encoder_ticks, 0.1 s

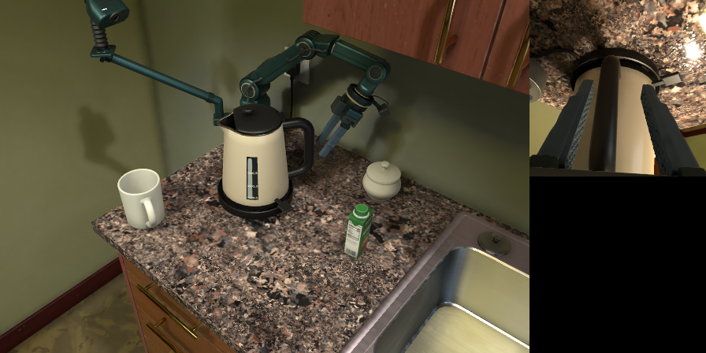R joints -55 40 61 -16 103 146, 237 160 1181, -1 -48 -88, 100 -3 0, 48. Camera 1239 -52 1898, -78 5 -63, 7 100 0
1426,2505,2745,1866,3216,3709,48

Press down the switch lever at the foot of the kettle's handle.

1534,2578,2582,1914,3250,3720,48
